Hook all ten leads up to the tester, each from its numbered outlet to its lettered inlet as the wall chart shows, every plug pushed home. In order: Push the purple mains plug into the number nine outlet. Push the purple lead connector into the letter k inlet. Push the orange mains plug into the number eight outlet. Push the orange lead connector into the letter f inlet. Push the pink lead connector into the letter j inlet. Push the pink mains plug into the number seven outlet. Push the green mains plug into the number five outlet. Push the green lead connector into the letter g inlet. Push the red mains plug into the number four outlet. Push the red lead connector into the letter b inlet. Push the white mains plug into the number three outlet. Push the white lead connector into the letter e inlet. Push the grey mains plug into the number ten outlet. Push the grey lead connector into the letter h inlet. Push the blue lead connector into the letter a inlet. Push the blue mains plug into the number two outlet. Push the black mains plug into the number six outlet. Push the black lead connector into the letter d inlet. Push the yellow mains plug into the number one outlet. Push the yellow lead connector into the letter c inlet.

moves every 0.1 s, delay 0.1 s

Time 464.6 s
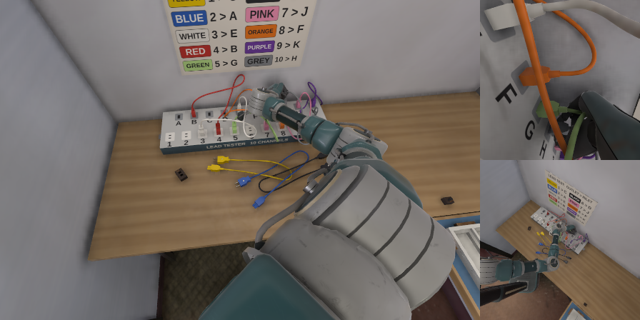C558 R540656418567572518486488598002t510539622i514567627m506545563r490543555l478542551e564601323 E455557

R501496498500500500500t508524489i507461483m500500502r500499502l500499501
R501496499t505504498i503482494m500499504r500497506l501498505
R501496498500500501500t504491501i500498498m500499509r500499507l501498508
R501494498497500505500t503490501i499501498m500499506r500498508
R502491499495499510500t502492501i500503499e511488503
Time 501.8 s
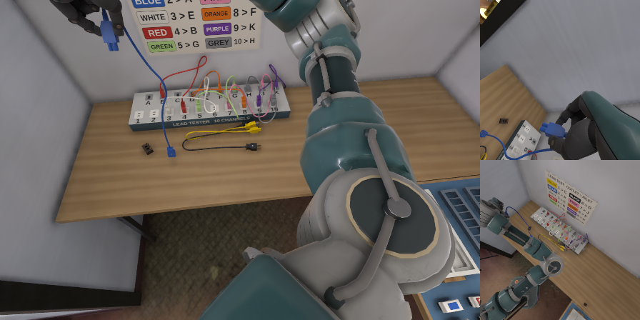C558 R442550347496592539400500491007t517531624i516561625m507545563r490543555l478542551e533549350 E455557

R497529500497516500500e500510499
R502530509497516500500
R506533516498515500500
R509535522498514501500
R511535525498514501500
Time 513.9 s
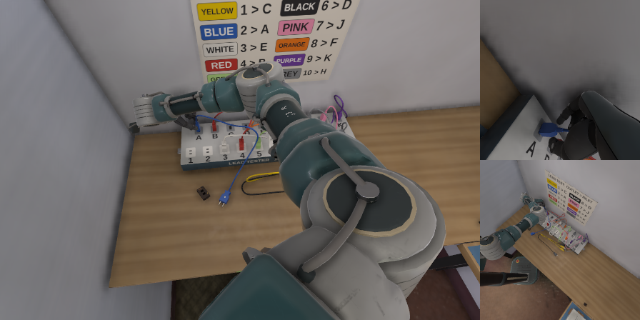C558 R458650387555583508487500599012t515528624i515566625m506543572r490540565l478539559e511577344 E455557

Rt500503500i500495500
R501500498t500503500i500499500m500500501
R501502497
R501505497t500503501
R501506497t500503501
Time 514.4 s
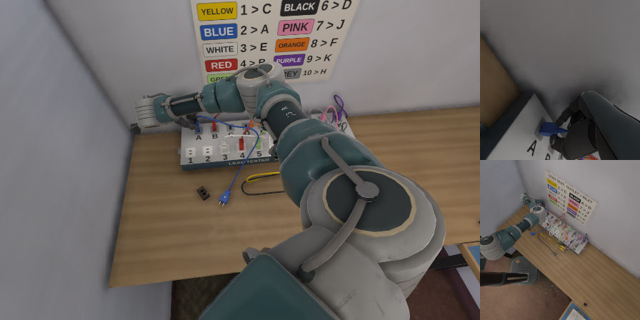C558 R459651387555583508487500599006t515533624i515564626m506543574r490541566l478540559e511577344 E455557

R501506497t500504500
R502506497t500502499i500496499
R502508496t502516494i503481494m500500498r500500498l500500499
R502509496t504531486i506466486m500500497r500500497l500500497
R502509496t506540478i509457477l501500497
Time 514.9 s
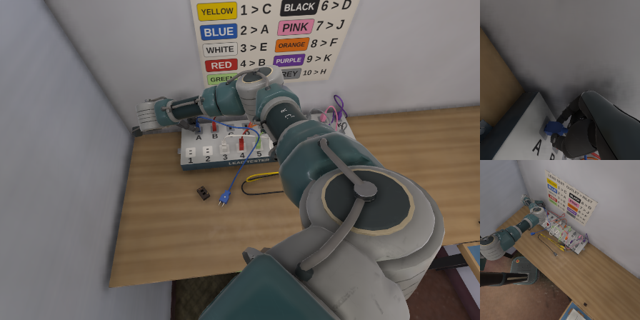C558 R459653387555583508487499599004t514536624i515566626m506544574r490541565l478540559e511579343 E455557

R503511496m500500497r500500497
R503512495m500500497r500500497l501501498
R503511494m500500497l501500498
R503511493t508536480m500500497r500500497l500500498
R503508492m500500497l500500498
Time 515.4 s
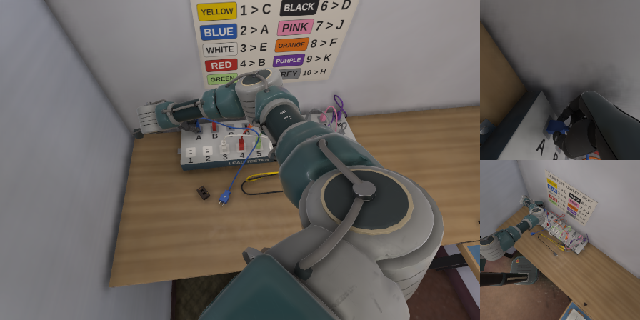C558 R459655386555583509487498599002t512539623i514568626m506544569r490541561l479540555e511580343 E455557

R504507491
Rm500500497r500501497l500501498
R503507493
Rm500500497l500501498
Rm500501498r499501498
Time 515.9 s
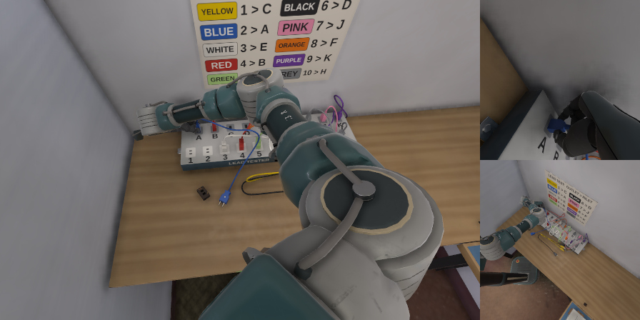C558 R459655385555583509487498599000t513542622i514571626m506544565r490542558l479541552e512580343 E455557

R503506494t507531482
R502503497499500500500t506520490i507462486m500500502r500500501l500500501
R501500500500500501500t503498499i503483496m500499507r500497503l501498503
R500498502t502482502i501499499r500499505l500499504
R500498503t502480502i501503500r500499505l500499504
R499498501t501481502i500505500m500500502r500500505
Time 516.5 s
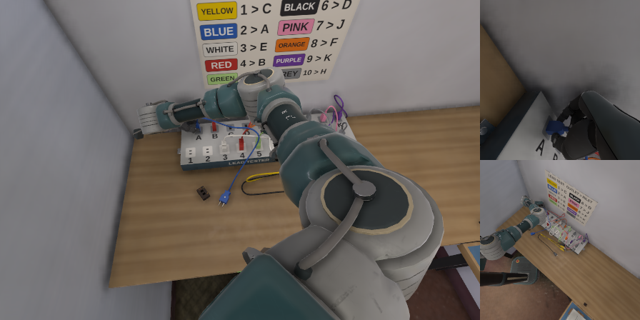C558 R459655386554584510487497599009t515532623i515569625m506543569r490540561l478540555e512580343 E455557

Rt500491500m500500502r500500504
Rt500499500i500501500m500500502r500500505l500500502
Rm500500504r500500505
Rm500500502
Rm500500502l501500501
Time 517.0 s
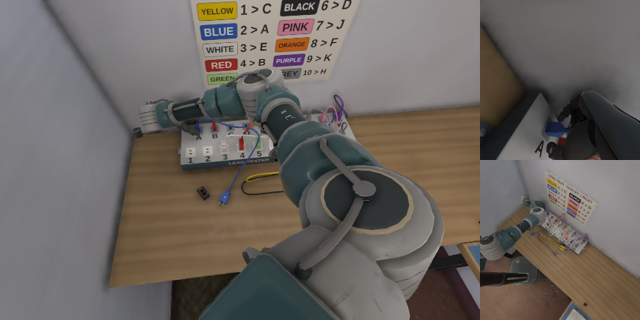C558 R459654387554584509487498599022t515521624i515573625m506543573r490540568l478540558e512580343 E455557

Rl501499502
Rl501500501
R501499500l500500501
Rr500501500
hold
R501500499r500500499
Rr500500499
Rr500500499
Rt500499500r500500499
R496491497t500494500i500506500
